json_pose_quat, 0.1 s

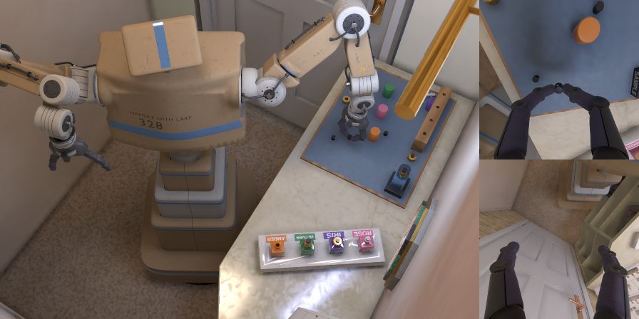R 282 -225 1210, 0 0 -100, 0 100 0, 126, tips 0 -74 146, 0 74 147. L 9 557 921, -1 0 -100, 63 78 0, 9, tips 0 13 146, 0 -13 146. Base. Camera 986 245 2571, -47 -3 -88, -2 100 -2
{"right": {"position": [0.282, -0.225, 1.210], "rotation": [0.000, 0.000, -1.000, 0.001], "gripper": 0.126, "thumb": [0.000, -0.074, 0.146], "index": [0.000, 0.074, 0.147]}, "left": {"position": [0.009, 0.557, 0.921], "rotation": [0.003, -0.335, -0.942, 0.000], "gripper": 0.009, "thumb": [0.000, 0.013, 0.146], "index": [0.000, -0.013, 0.146]}, "base": [0.000, 0.000, 0.000]}

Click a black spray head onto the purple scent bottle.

{"right": {"rotation": [0.000, 0.000, -1.000, 0.000]}, "left": {"position": [0.072, 0.546, 0.935], "rotation": [0.002, -0.283, -0.959, -0.001], "gripper": 0.000, "thumb": [0.000, 0.005, 0.143], "index": [0.000, -0.002, 0.142]}}
